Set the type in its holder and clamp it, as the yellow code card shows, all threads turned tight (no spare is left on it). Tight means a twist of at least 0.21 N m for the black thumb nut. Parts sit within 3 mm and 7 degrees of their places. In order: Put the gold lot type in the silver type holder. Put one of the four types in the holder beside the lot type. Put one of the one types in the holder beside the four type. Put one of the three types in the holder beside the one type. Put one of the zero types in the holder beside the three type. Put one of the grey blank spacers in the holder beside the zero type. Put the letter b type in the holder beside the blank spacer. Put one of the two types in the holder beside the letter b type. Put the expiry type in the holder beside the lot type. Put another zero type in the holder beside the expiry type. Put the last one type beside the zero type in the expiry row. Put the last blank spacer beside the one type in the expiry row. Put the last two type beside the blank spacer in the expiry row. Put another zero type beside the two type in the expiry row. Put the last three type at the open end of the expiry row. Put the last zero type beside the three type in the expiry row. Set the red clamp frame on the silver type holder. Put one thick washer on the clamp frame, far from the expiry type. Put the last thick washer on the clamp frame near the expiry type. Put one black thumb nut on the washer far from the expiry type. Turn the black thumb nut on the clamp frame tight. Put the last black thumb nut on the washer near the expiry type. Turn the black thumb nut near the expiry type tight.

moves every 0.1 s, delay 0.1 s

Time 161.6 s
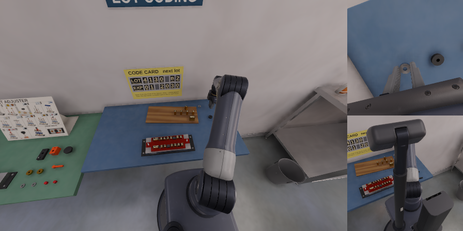C550 R576667413500600500511500401023e557568340 E494550

R479489471
R470491457
R464493449
R463494447
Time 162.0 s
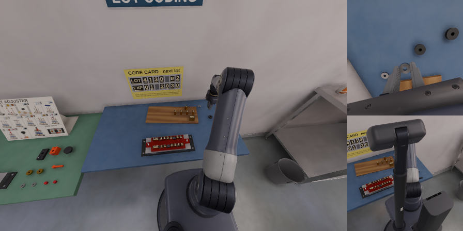C550 R568660401500600500511500401023e553556332 E494550

R463496447
R463497446
R463499447
R463500446499500500500
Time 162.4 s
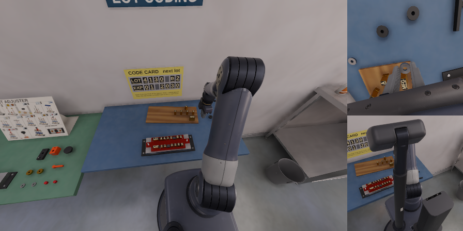C550 R552658379500600501512501401023e545542318 E494550

R463501447
R463503447
R464504448
R466505450
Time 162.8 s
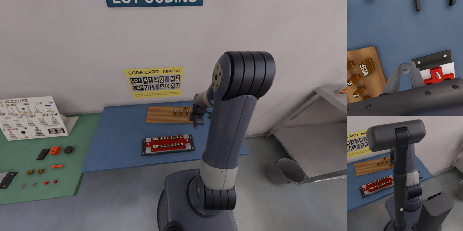C550 R536659356500600500512500401023e537534305 E494550

R473505460
R483504475
R492502488
hold
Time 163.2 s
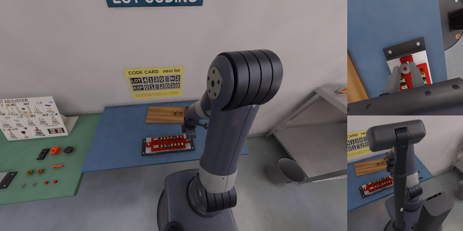C550 R524661339500600500512500401023e532530296 E494550

R500500500
hold
hold
R501503500501500499500
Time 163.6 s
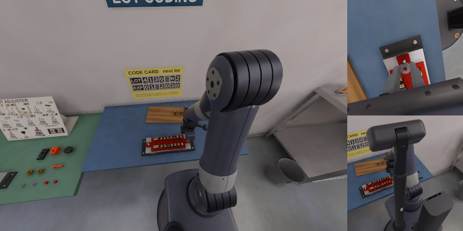C550 R524661338500600500512500401023e532530296 E494550

R501506500
R501506500
R501504500
R501504499
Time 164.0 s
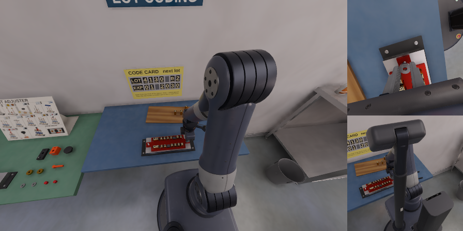C550 R524663338501600501512501401023e532531298 E494550

R500504500
R500503500
hold
hold
